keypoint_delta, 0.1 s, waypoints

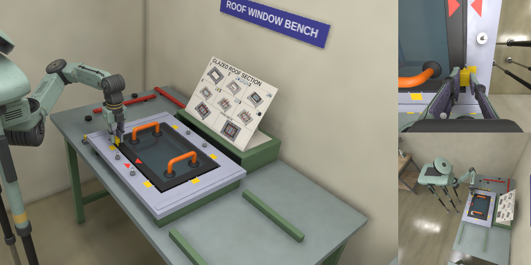R -280 820 1215, 0 100 0, -78 0 -63, 19. Base. Camera 953, 5 53 85, 100 -8 0

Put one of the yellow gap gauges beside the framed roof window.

R500508500494500495506500505 B500500500
